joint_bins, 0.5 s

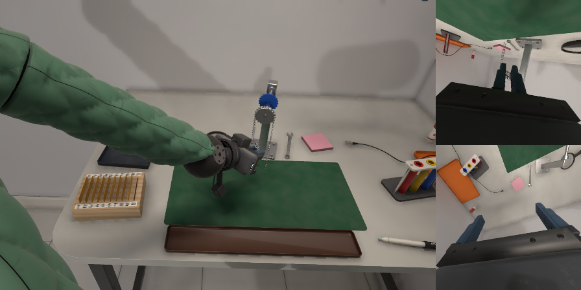R joints 130 5 -122 51 -43 97 -143, 915 28 460, 0 0 -100, 0 100 0, 110. L joints -28 131 7 131 146 18 -33, 710 287 115, 72 -51 -47, 57 82 -1, 12. Torso joints 501. Camera 132 298 599, 77 12 -63, 18 -98 3

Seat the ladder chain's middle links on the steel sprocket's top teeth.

128 128 128 128 128 128 128 255 128 130 128 128 129 129 128 19 128
